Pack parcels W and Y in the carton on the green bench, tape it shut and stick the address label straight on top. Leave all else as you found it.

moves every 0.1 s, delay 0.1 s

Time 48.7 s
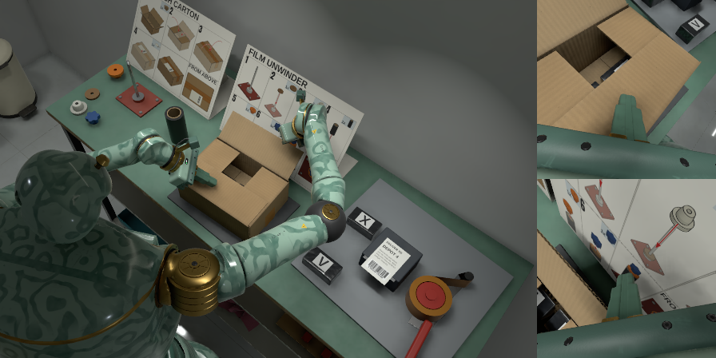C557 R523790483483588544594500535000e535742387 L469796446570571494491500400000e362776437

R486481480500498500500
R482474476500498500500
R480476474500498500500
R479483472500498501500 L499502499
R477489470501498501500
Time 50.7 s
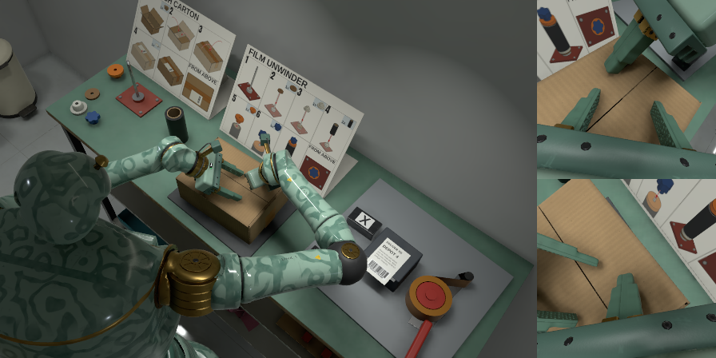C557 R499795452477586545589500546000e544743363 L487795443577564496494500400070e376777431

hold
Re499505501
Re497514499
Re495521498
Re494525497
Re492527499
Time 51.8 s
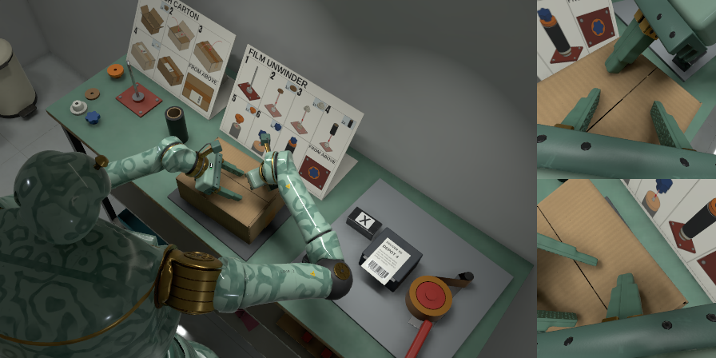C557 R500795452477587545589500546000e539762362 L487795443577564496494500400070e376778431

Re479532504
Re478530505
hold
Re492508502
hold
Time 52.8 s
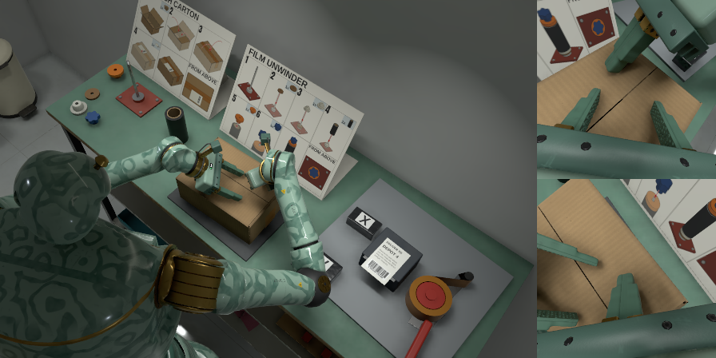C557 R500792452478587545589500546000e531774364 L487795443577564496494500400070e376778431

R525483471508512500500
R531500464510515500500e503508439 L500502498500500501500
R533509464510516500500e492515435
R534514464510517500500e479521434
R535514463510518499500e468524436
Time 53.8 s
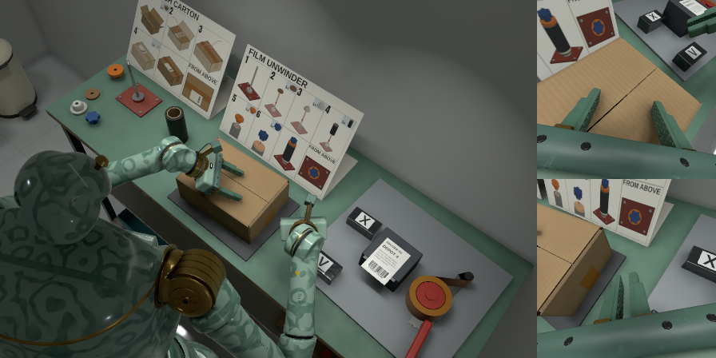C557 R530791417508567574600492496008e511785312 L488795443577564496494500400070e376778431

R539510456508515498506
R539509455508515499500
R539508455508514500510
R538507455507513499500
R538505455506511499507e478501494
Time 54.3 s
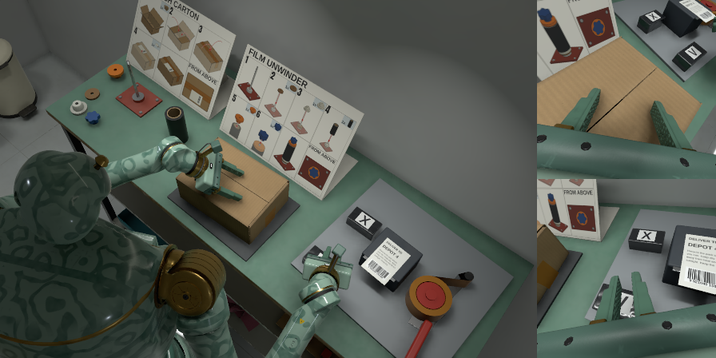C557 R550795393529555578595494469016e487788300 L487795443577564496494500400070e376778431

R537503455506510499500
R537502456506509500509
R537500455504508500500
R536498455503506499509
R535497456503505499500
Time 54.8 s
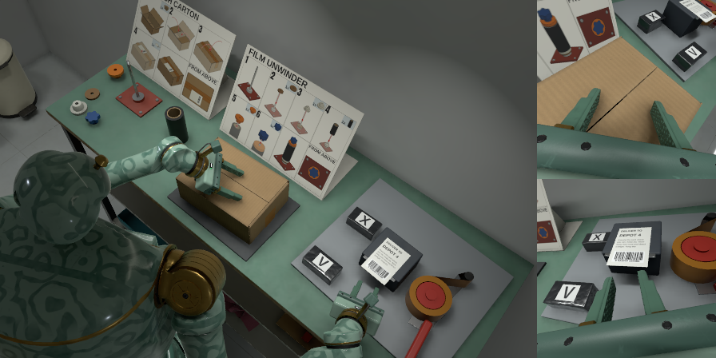C557 R571797367544546577588497452041e482786295 L487795443577564496495500400070e376777431

R536497456503505500509e513495497
R536497456503506500500
R535499457503505500506
R531509461502505500500
R525518469501504499500
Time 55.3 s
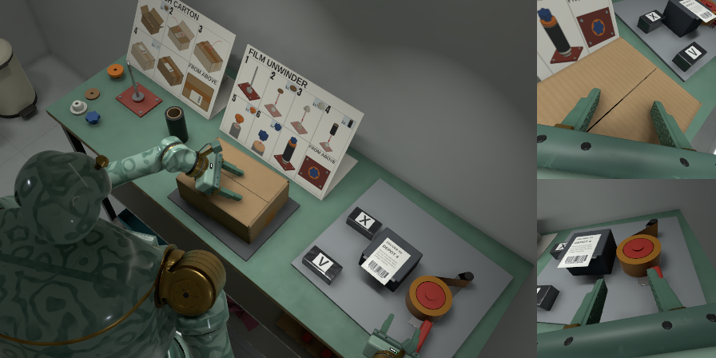C557 R587796345550542576584500445056e489783294 L487795443577564496495500400070e376778431

R514516483
R505507495500501500500
R500501500
hold
R500503502
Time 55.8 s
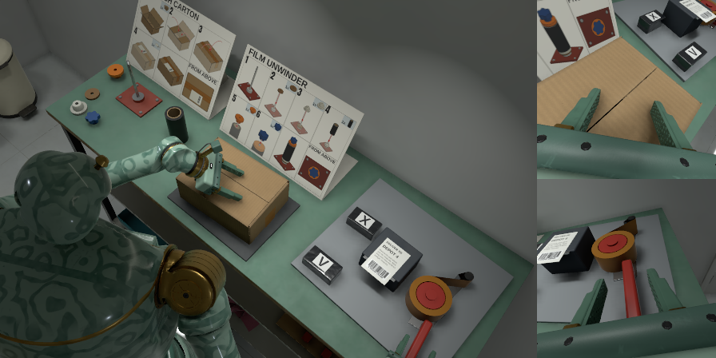C557 R594801337553541575582500442056e493782295 L487795443577564496495500400070e376778431

R504518507
R508534513500499500500
R508537512
R505530507
R501517503
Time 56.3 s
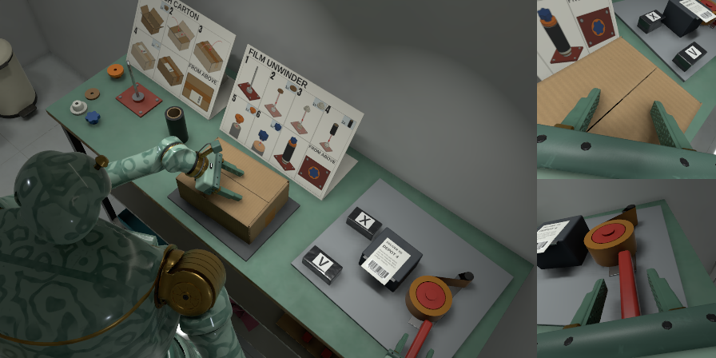C557 R597812341552540575582500443056e496785300 L488795443577564496495500400070e376778431

hold
hold
R500500500500500500460
R500500500500500500460
R500500500500500500460
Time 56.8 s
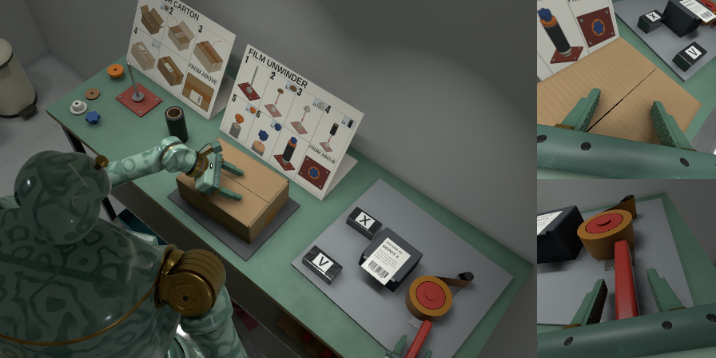C557 R597817341552540575582500443054e496786301 L488795443577564496495500400070e376778431

R500499500500500500477
Re500502503
hold
hold
hold
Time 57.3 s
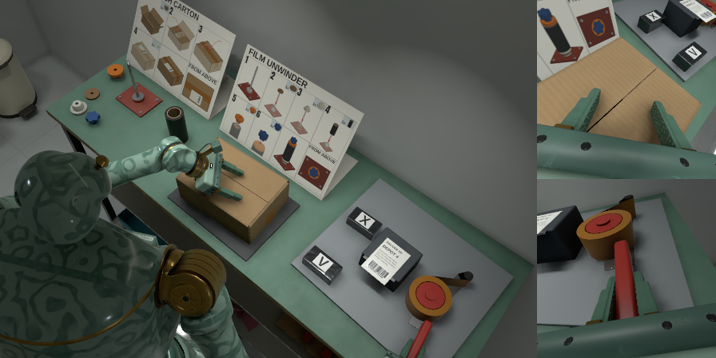C557 R597817341552540575582500443022e496787302 L488795443577564496495500400070e376778431

R500477500
R500454501
R497441504501499500500
R492444508502498502500e502485485
R484453519503495506500
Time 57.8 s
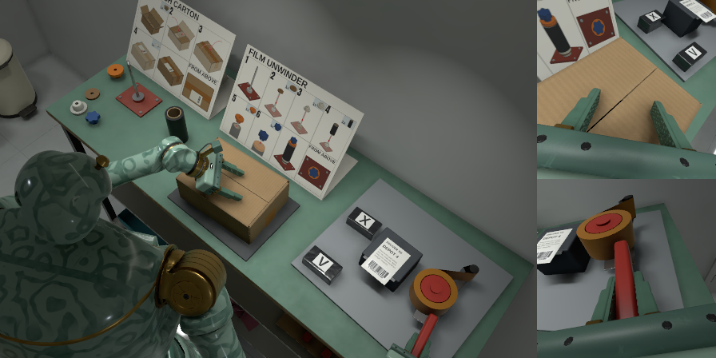C557 R597802342552543574582500443022e496782296 L488795443577564496495500400070e376778431

R475465530504493511500
R467479538503491514500
R463489541503491515500
R462493543504490516500
R463494543504490516500e509501506
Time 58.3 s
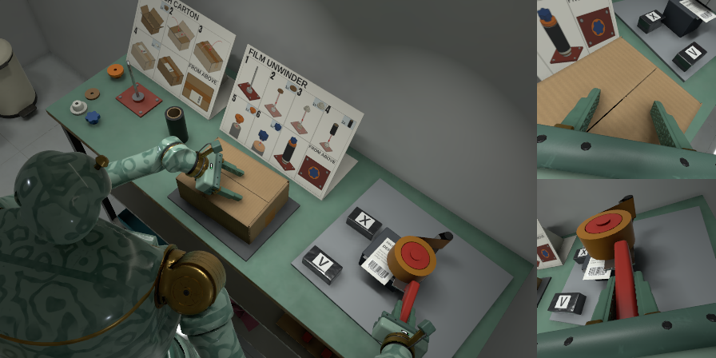C557 R583786357532551580586519453022e498774291 L488795443577564496495500400070e376778431

R463493543504490516500e511503509
R462493543504490516500
R462492542504490517500
R462492542503490517500
R462492542504490517500
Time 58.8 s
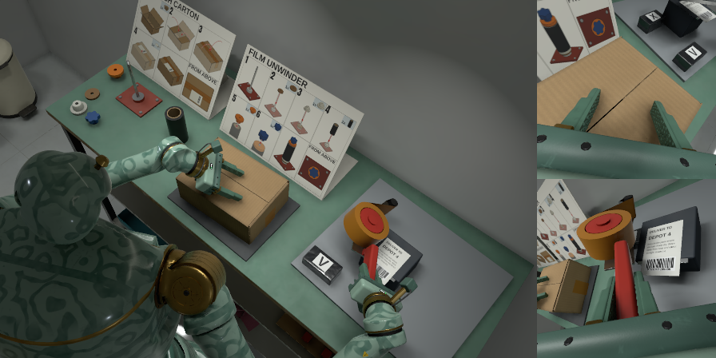C557 R564784380501553585583547470022e505773294 L488795443577564496495500400070e376778431

R462492542504491517500
R463491541504491517500
R462491541504490517500e514511526
R463491541504490517500
R463490541503490517500
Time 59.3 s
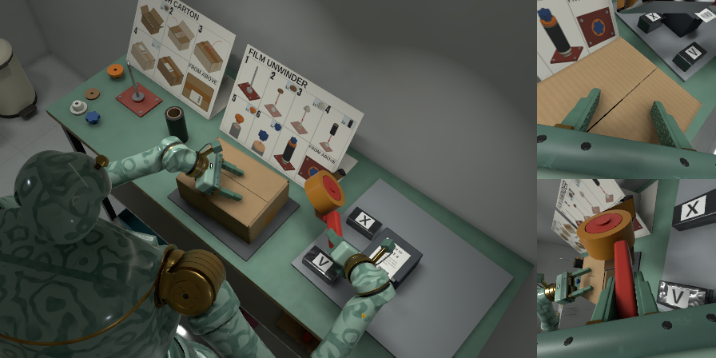C557 R544780402470546584569571485022e514776304 L488795443577564496495500400070e376778431

R463490541503491517500
R464490541504491517500
R464490541504491517500
R464489541504490517500e504515541
R465488540502491516500
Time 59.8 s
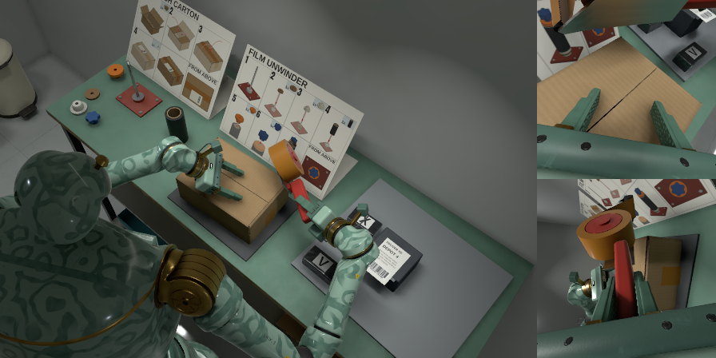C557 R524776424444531577545589497022e522780320 L488795443577564496495500400070e376778431

R465486541501491515500
R465482540497491511500
R467477539494491507500
R471473535490492501500
R474470530489493497500e515478549
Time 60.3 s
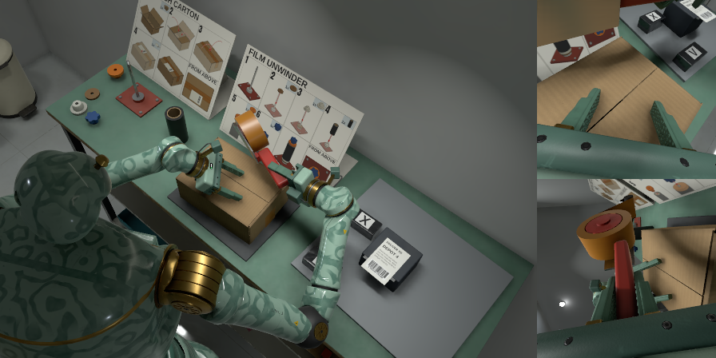C557 R506769445426522563526597497022e528781344 L488795443577564496495500400070e376778431

R478469526488494494500
R481470524488494493500
R484470522488494492500
R484470522489495492500
R484469521489495492500
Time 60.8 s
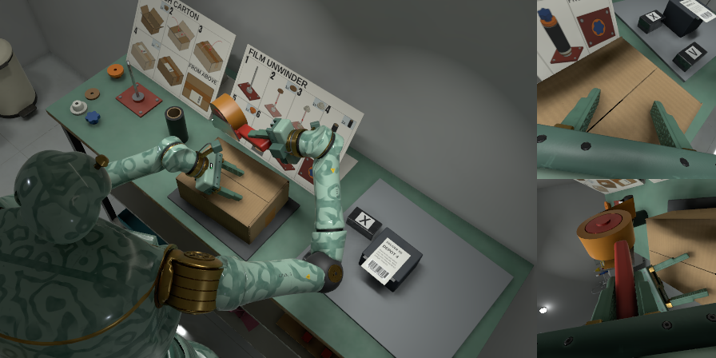C557 R495755458424548543540588474022e536763370 L488795443577564496495500400070e376778431

R483469521488494492500
R483470521488494492500
R482471520488495492500
R479473517488496492500
R474477515488496491500
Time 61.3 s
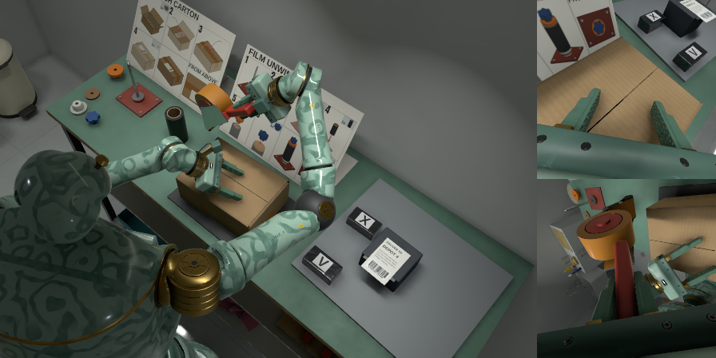C557 R485740470432572516560566455022e526734400 L488795443577564496495500400070e376778431

R467483511488497490500
R460487507488498490500
R454492504488499489500
R451495502488499489500
R448496501487499488500
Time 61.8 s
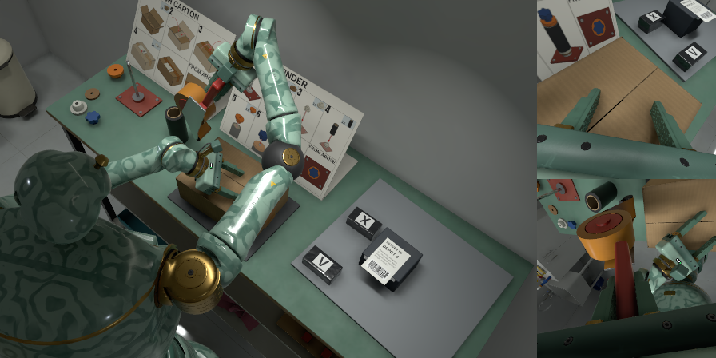C557 R468734474447584494572542445022e511718413 L488795443577564496495500400070e376778431

R452496501489500489500
R470497501494500494500
R490498500
hold
hold
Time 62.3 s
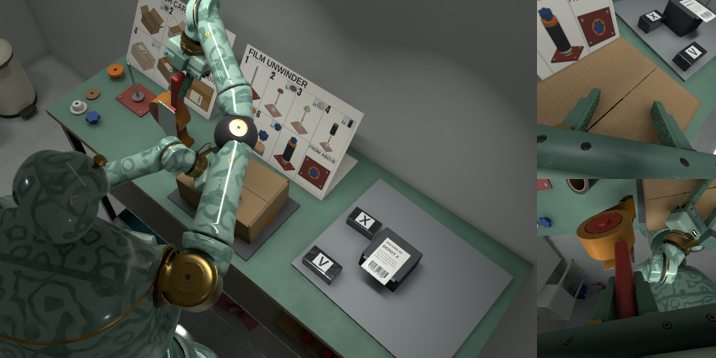C557 R448733474460589479578520441022e489709420 L487795443577564496495500400070e376778431

hold
hold
hold
hold
R500498500
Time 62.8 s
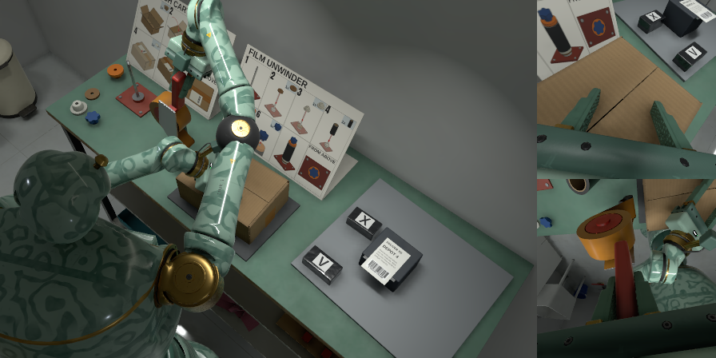C557 R449733474460589479578521441022e489709420 L487795443577564496495500400070e376778431

hold
hold
hold
R500520500499500499500
R499541500498501497500
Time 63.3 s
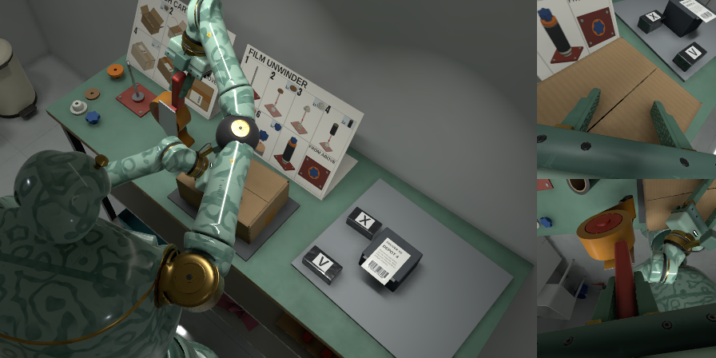C557 R449733474460589479578521441022e489709420 L487795443577564496495500400070e376778431

R502547498497501496500e509533505
R506538495497500497500
R512524490
R515510488
R512502491
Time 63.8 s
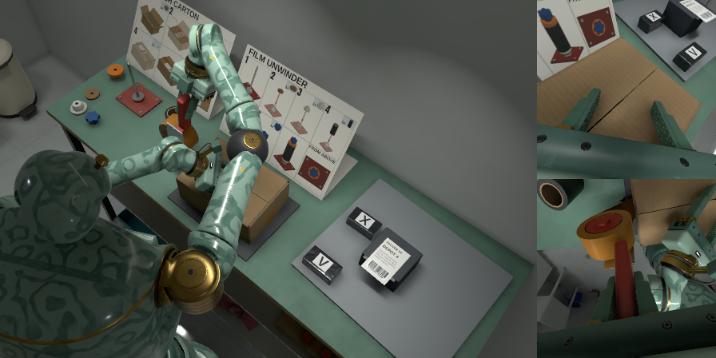C557 R451753473465590476578515440022e495723421 L487795444577564496495500400070e376778431

hold
R502500496
hold
R503498496
R504491496
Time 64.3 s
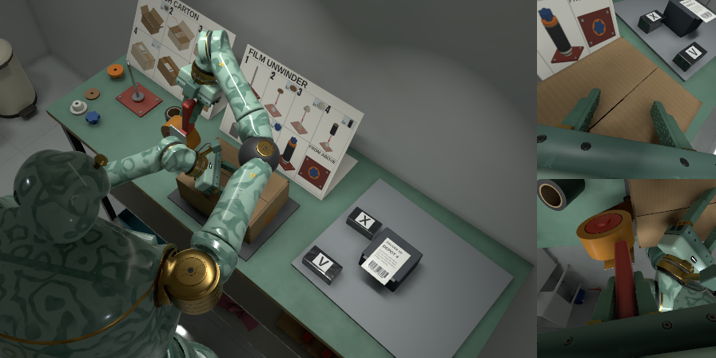C557 R453754471462590479578519440022e500726419 L487795444577564496495500400070e376778431

R505482495497500497500
R505478495498500497500
R505477495498500498500
R506478494498500498500
R507478493499501499500
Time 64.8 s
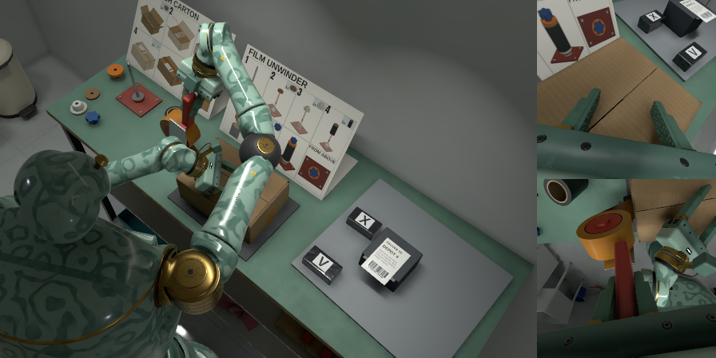C557 R454746471460589479578521440022e501721418 L487795444577564496495500400070e376778431

R510479492500501500500
R512482490501500502500
R515489488501500502500
R516497487502500503500
R517502487503500504500
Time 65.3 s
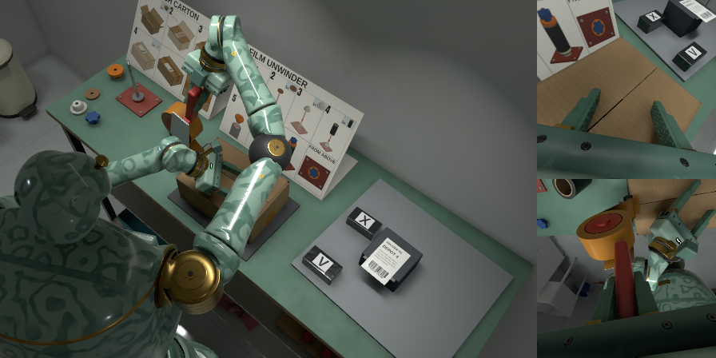C557 R459737467456588483576526441022e507718415 L488795443577564496494500400070e376778431

R517503487502500504500 L498502498500500501465
R516502487501500502500 L492499489
R513502489499500500500 L485496479500500501460
R511503490499499499500 L480495473500500500467
R510503491500499501500 L480498472500500500470
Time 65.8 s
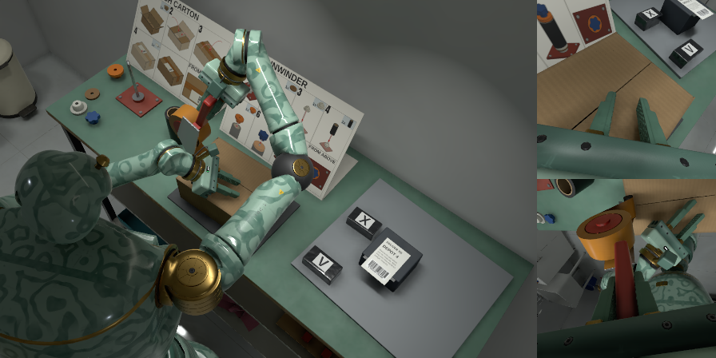C557 R467737461449585488573536443022e518725408 L484795439576564496495500400030e373779431

R511504491501500501500 L485504480
R512504491500500501500 L493507489
R511503492500500501500 L497506495
R512504491501500501500e509508492
R521507484502500503500
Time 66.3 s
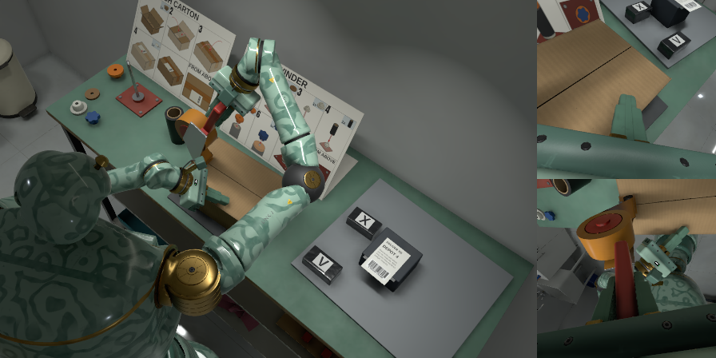C557 R472738456446583491572541444022e524728403 L478795431577564496495500400000e367783429

R532510477503500506500
R538512472503500506500
R539513471503500505500
R537514472503500504500
R537514472502500503500
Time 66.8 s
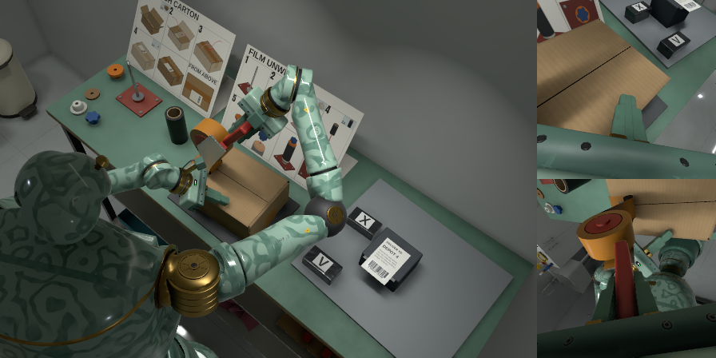C557 R487742445435576499566556449022e537738385 L478795431577564496495500400000e367783429

R538514471502500503500
R538514471502500503500
R538514471502500502500
R538513471502500502500
R537513471502500502500
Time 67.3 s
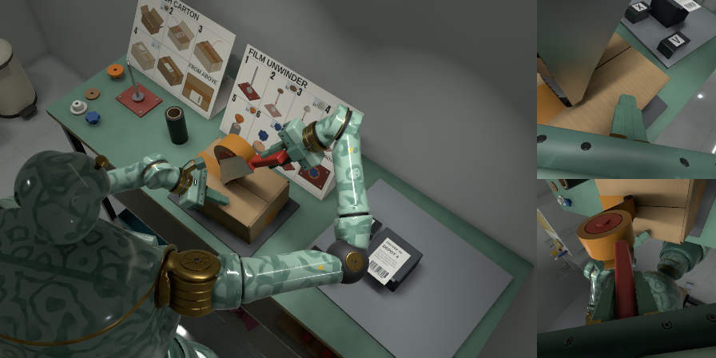C557 R506747430425566507557569456022e545740360 L478795431577564496495500400000e367783429

R538513471502500503500
R537512471502500503500
R537512471502500503500
R537511472503500503500
R535510474503500504500
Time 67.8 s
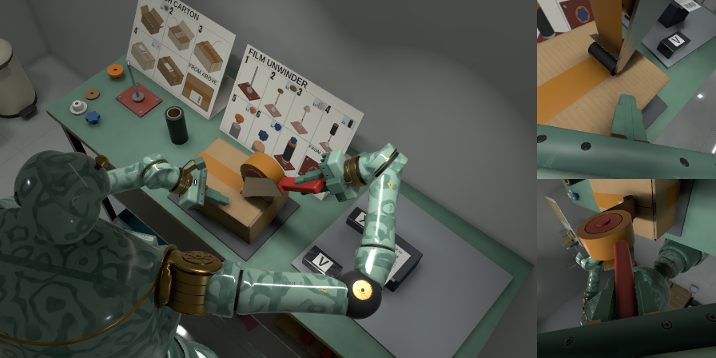C557 R525753415418555512548579462022e547733341 L478795431577564496495500400000e367783429

R522506484
R508502494
hold
hold
R507505496500500501500
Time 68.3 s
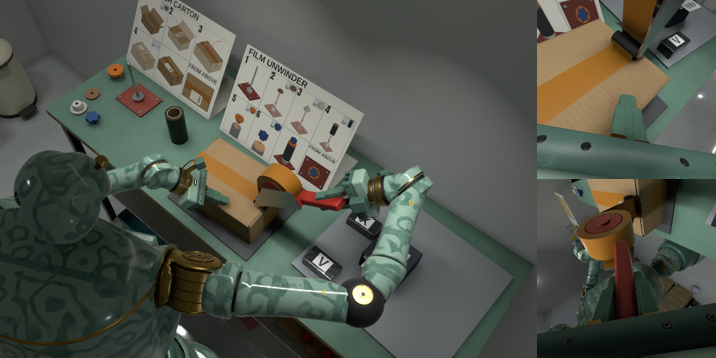C557 R535755408415551514544583465022e547729337 L478795431577564496495500400000e367783429

R513508491502500502500
R515509489502500502500
R514509489501500502500
R513507490500499501500
R511505492500500500500
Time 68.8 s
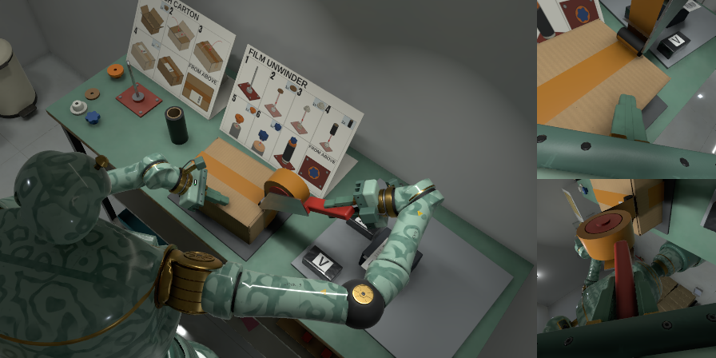C557 R540758404412546516539587469022e547729336 L478795431577564496495500400000e367783429

R510504493500500500500
R509503493502500502500
R506505495
R502507498
R493504505
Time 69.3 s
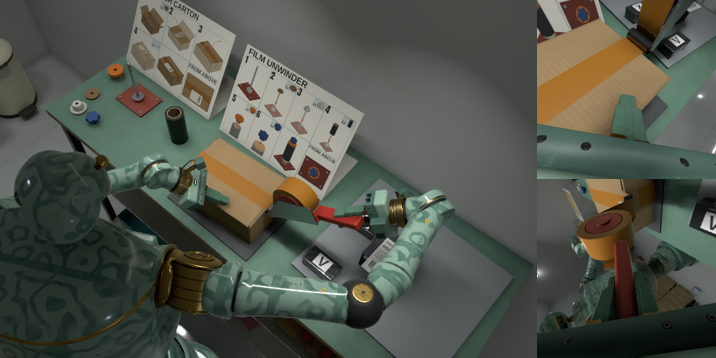C557 R546762400412545516539587470022e547730336 L478795431577564496495500400000e367783429

R485499511501500502500
R487497509
hold
hold
hold
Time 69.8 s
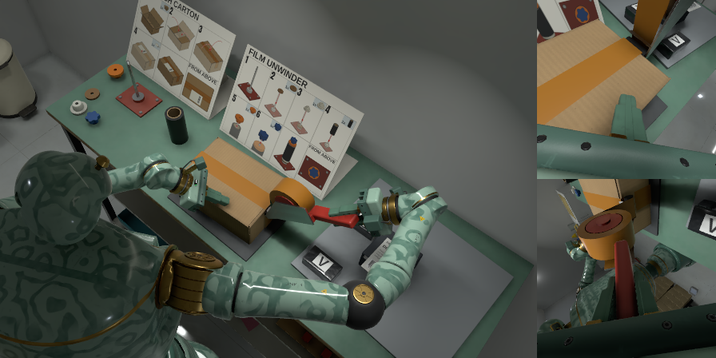C557 R543763402414549515542585468022e547730336 L478795430577564496495500400000e367783429

R496507503
R496517503503500505500
R496522503
R495519504502500503500
R488502509498500498500
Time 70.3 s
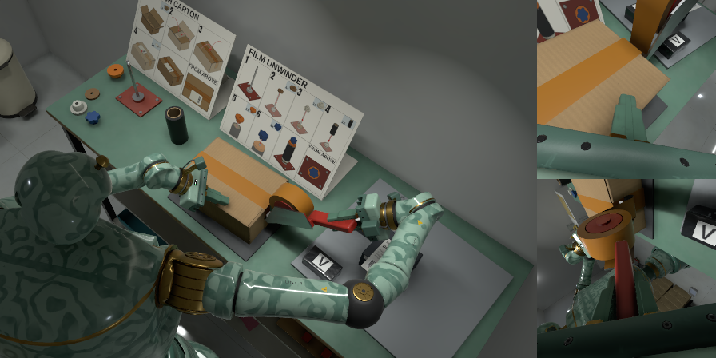C557 R543771402414548515542585467022e547732337 L478795431577564496495500400000e367783429

R480483514494499492500
R475472517493499489500
R475473518492500490500
R477476518492500491500
R483480514494500492500
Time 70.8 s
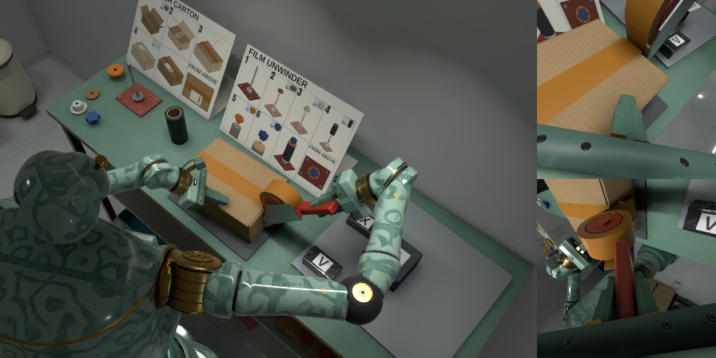C557 R533763409427568504560566454022e547731339 L478795431577564496495500400000e367783429

R501490501500501499500
R520500486505501506500
R532505477506501508500
R531507477505500506500
R518504487503500504500
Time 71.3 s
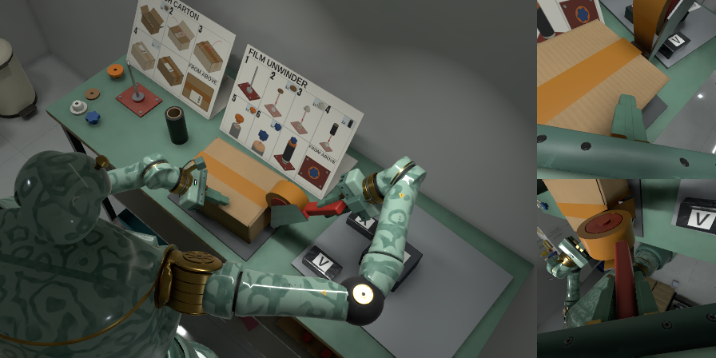C557 R539761405426567506558568455022e547730338 L478795431577564496495500400000e367783429

hold
hold
hold
hold
hold
R500498500
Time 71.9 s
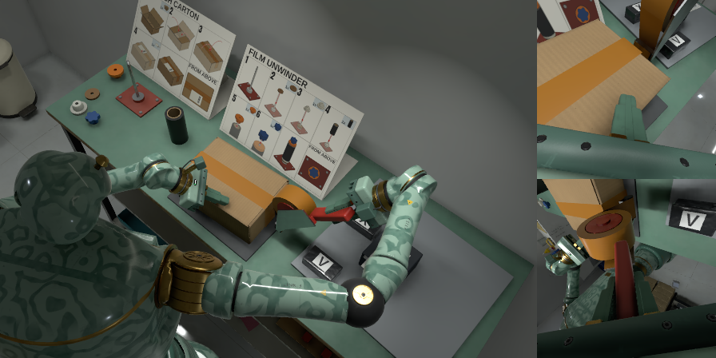C557 R542762403425566506557569456022e547729337 L478795431577564496495500400000e367783429

R501498500
hold
hold
hold
R504478499500500500500 L496486502500500502500
R512460498500501498500 L492470507500500503500e499475522
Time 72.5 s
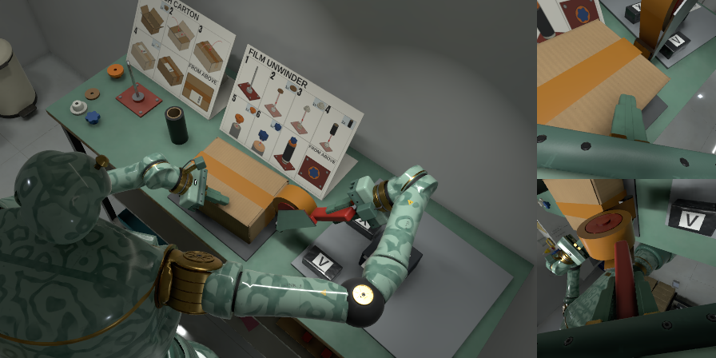C557 R542762403425566506557569456022e547729337 L478795431577564496495500400000e367783429

R527468496505505496500 L483467516500500505500e492467529
R542488494510509494500 L472478525500500509500e485469526
R551504492511511493500 L467484529500500511500
R552511492511511493500 L466485530500500511500
R551514491511511493500 L466486530500499510500
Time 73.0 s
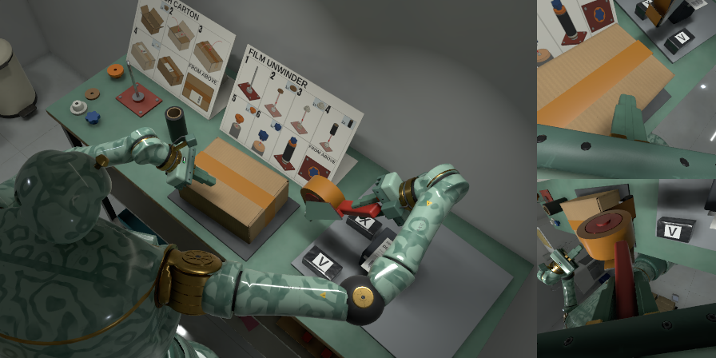C557 R559753400434572520559567455022e547728337 L468783440569573497495500400000e362769441

R552514491512511492500 L467486529500500510500
R552514490512511491500 L478491518500500507500
R550515489512510491500
R546517486511510490500 L499500500
R540517484511510489500 L500499500
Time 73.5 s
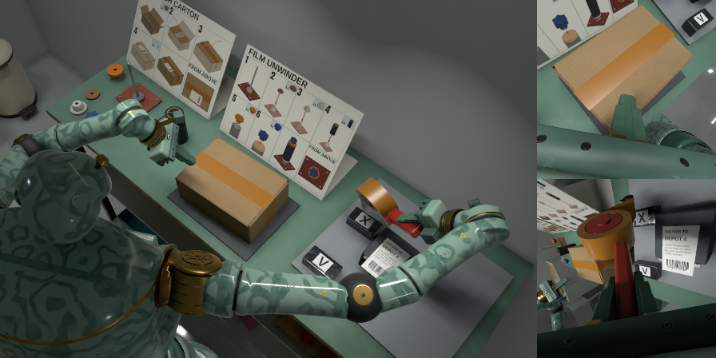C557 R587761395452574547561566456022e547730340 L456778452559581497496500400000e355759447

R532516482510508488500
R525514482509507488500
R520513482507506488500
R516513479506507487500
R512514477507506487500
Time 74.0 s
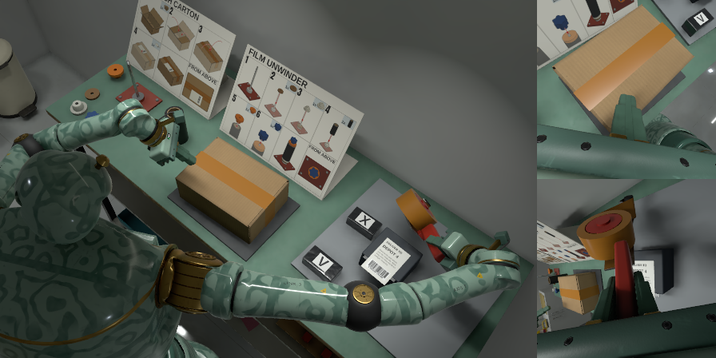C557 R603770386476573565567560457022e546725333 L456778452558581497496500400000e355758447

R508516472507506486500e488480468
R504518470506506484500e486484464
R500519468505506483500
R496519467505504483500
R492518467505504483500
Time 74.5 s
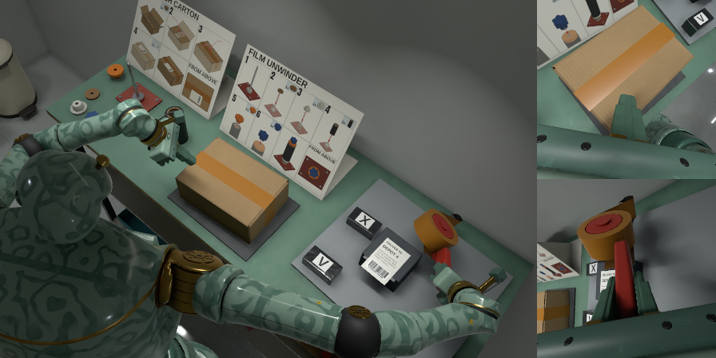C557 R608780373506568573577544453022e540715316 L456778452558581497496500400000e356759447

R490519467505504483500
R488518467504504483500
R488518468504504483500
R488518468504504483500
R488519469505504483500
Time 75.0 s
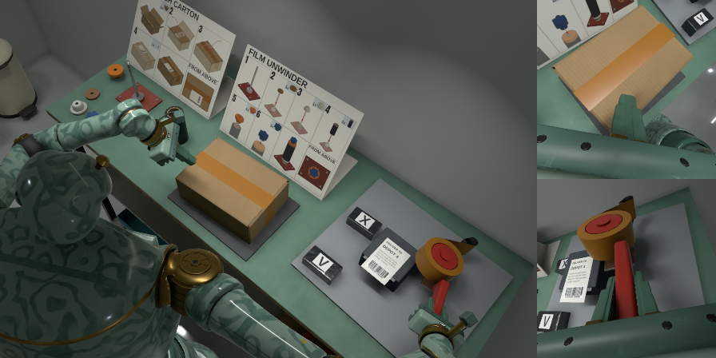C557 R603790356533557575583521448022e528719295 L456778452558581497496500400000e356759447

R488522469505504483500
R489529473504503485500
R493540483503502490500
R496544493
R498534499
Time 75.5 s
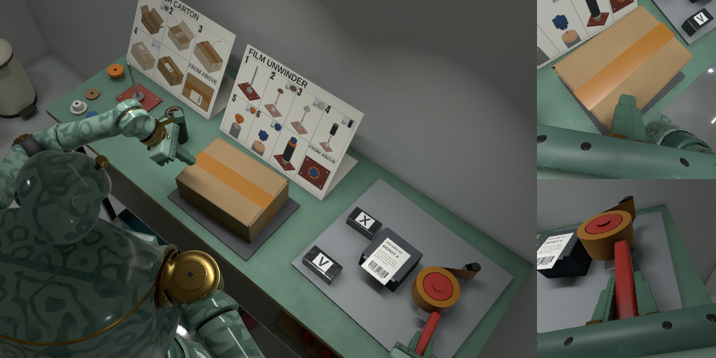C557 R598806342551543575582501443022e512742283 L456778452559581497496500400000e356758447

R499520500501501498528
R499507500
hold
hold
hold
